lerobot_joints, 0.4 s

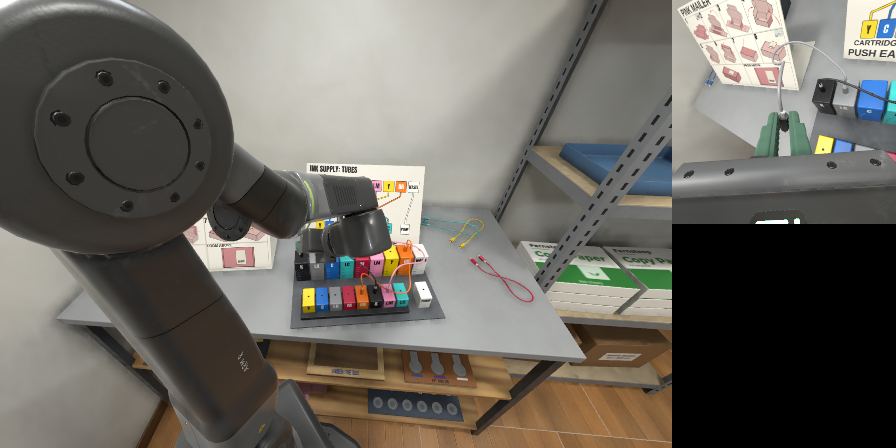R joints 69 12 105 58 66 -75, 313 -274 246, 78 14 -61, -16 -90 -41, 11. Torso joints 427. Base. Head -38 39. Camera -102 -54 681, 62 -48 -62, -61 -79 0
{"j1.pos": 69.2, "j2.pos": 11.8, "j3.pos": 105.0, "j4.pos": 58.5, "j5.pos": 66.1, "j6.pos": -75.1, "grip.pos": 10, "t1.pos": 427.3, "forward.pos": 0.0, "left.pos": 0.0, "turn_left.pos": 0.0, "pan.pos": -37.6, "tilt.pos": 38.5}

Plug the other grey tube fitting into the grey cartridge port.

{"j1.pos": 90.4, "j2.pos": 23.5, "j3.pos": 110.3, "j4.pos": 72.7, "j5.pos": 68.7, "j6.pos": -124.1, "grip.pos": 0, "t1.pos": 427.3, "forward.pos": 0.0, "left.pos": 0.1, "turn_left.pos": 0.0, "pan.pos": -37.6, "tilt.pos": 38.5}
